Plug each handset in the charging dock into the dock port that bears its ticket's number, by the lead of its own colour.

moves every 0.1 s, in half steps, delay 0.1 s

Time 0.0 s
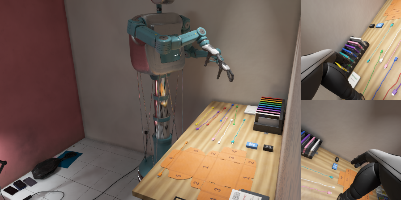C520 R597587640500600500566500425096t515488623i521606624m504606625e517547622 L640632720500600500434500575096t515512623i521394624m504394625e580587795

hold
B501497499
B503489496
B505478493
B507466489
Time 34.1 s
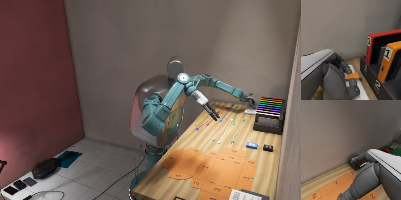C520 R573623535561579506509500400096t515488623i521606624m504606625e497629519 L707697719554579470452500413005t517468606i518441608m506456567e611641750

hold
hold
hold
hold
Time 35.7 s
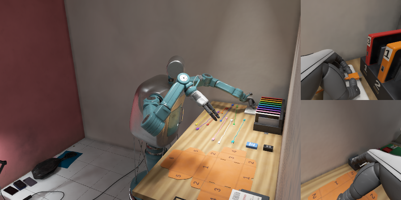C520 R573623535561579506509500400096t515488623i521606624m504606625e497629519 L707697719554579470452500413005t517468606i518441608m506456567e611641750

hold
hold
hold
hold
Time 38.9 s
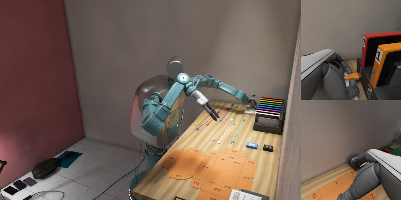C520 R573623535561579506509500400096t515488623i521606624m504606625e497629519 L711698718560576475461501408004t517467607i518441608m507456564e615642745

L514502496
L514502494
L516502495
L516502495
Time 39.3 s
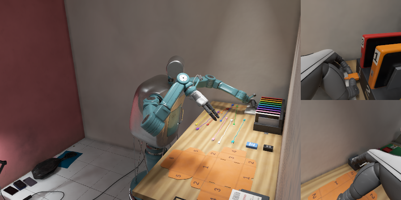C520 R573623535562579506509500400096t515488623i521606624m504606625e497629519 L712698717560576477463501407004t516467607i518441609m506455563e616643743

hold
hold
hold
hold
L504500500500508500500
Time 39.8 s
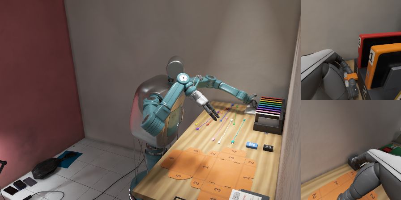C520 R573623535562579506509500400096t515488623i521606624m504606625e497629519 L713698717560576477463501407004t515467607i518441609m506455563e616643742

L501500503500516500500t505479488i504520486
L501500503500512500500t501492496i501508496
Lt499500500i500499500
Lt499501499
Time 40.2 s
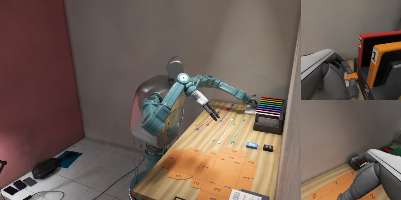C520 R573623535561579506509500400096t515488623i521606624m504606625e497629519 L713698717558576472456501410004t516467607i519441609m506455563e615642745

L500502500t499503500i500498500
Lt500503500i500497500
Lt499505500i499496500
hold
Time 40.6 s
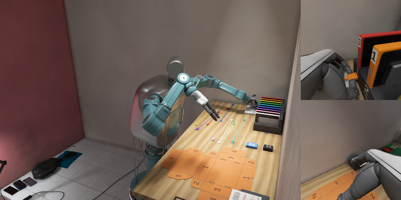C520 R573623535561579506509500400096t515488623i521606624m504606625e497629519 L713698717558576472456501410008t515470607i518439609m506455563e615642745

Lt499504500i500498500
hold
L499498502t500505500i500496500m500501503
L490486506i499496499m500501506
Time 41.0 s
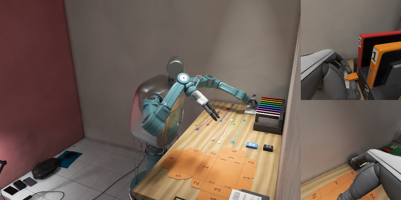C520 R573623535561579506509500400096t515488623i521606624m504606625e497629519 L713698717558577472456501410014t515474607i518435609m506455564e615642745

L478470511t501504500i499497499
L466458518500498500500t502498500m500500506
L456456520500494500500m500500505
L452466518500478500500m500500504
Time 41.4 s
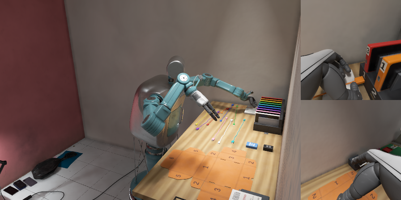C520 R573623535561579506509500400096t515488623i521606624m504606625e497629519 L707692720559576473457501409017t517476607i517432608m506456570e611640749

L453478516499462502500t500498500m500500503
L458488512499450502500
L460496508499442502500t500499500
L462500507501438503500
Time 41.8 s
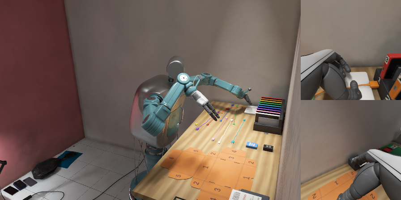C520 R573623535561579506509500400096t515488623i521606624m504606625e497629519 L697687724564577494490500400015t517474607i517432608m506456574e611639749

L464500508501436503500e537504452
L465500506501436503500e536502449
L463500505501436503500
L463502505499438502500
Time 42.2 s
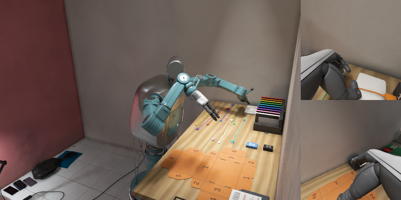C520 R573623535561579506509500400096t515488623i521606624m504606625e497629519 L690687726560578519530500405014t517473607i517432608m506456574e617640742

L465504506499438502500e527482453
L464504508499440502500e528456451
L466498509499444502500e521448457
L465500511499450502500e513464466
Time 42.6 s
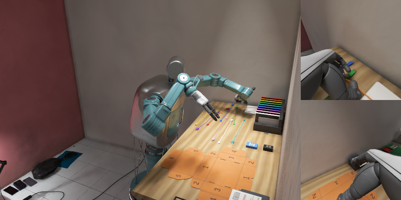C520 R573623535561579506509500400096t515488623i521606624m504606625e498629519 L680688729544578544571500430014t517473607i517432608m506456574e624634730

L465506511499460502500e509478480
L466518509499474502500e501494498
L468524508499486502500
L479518505
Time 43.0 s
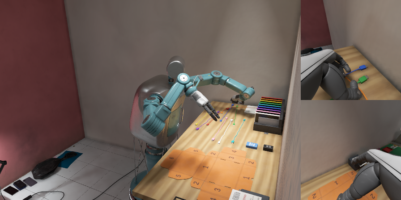C520 R573624535561579506509500400096t515488623i521606624m504606625e498629519 L674690731533579552584500446014t517473607i517432608m506456574e625631728

L492508502
L500502500500500500500
hold
L501502503
L509514514500492500500
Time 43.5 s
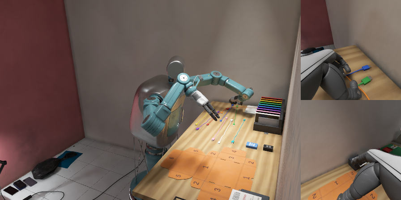C520 R573623535561579506509500400096t515488623i521606624m504606625e498629519 L672692732532579552585500447014t517473607i517432608m506456574e624632730

L517528527500484500500
L521532529500478500500
L518530525500478500500
L515530519501484498500
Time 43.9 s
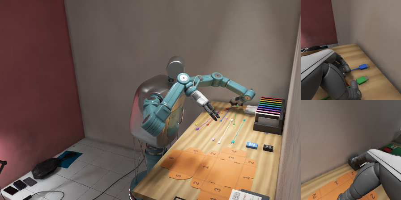C520 R573623535561579506509500400096t515488623i521606624m504606625e498629519 L674696736527579555590500456014t517473607i517432608m506456574e626636726

L510530515500492500500
L508522511
L503514506
hold
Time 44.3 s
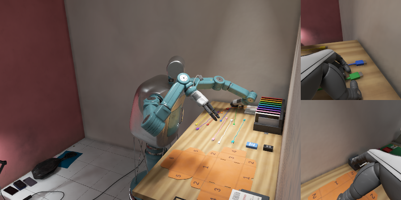C520 R573623535561579506509500400096t515488623i521606624m504606625e498629519 L677702740522579557593501464014t517473607i517432608m506456574e627641720

hold
Lt500498500i500503500
Lt500496500i500505500
hold
Lt500496500i501505500
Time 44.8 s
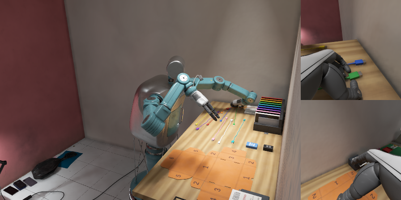C520 R573623535561579506509500400096t515488623i521606624m504606625e498629519 L677703740522579557593500463012t518472606i517434607m506456574e627641720

Li501505500
hold
Lt499498500i500505500
Lt499501500i499500500
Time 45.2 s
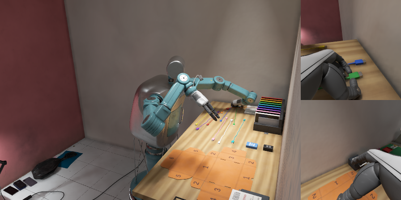C520 R573623535561579506509500400096t515488623i521606624m504606625e498629519 L677703740522579557593500463006t518469606i518440608m507456574e627641720

Lt499499499i500502499m500500499
Lt500497498i501504498m500500497
hold
Lt500497499m500500497
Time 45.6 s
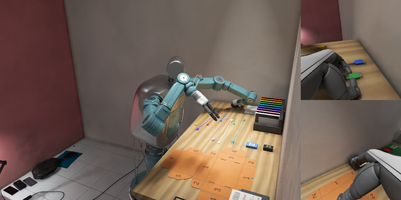C520 R573623535561579506509500400096t515488623i521606624m504606625e498629519 L677703740522579557593500463005t518468606i518441607m507456572e627641720

Lm500500497
hold
Lm500500497
L500500500
L500488500m500500497
L503474499i500504499m500500497
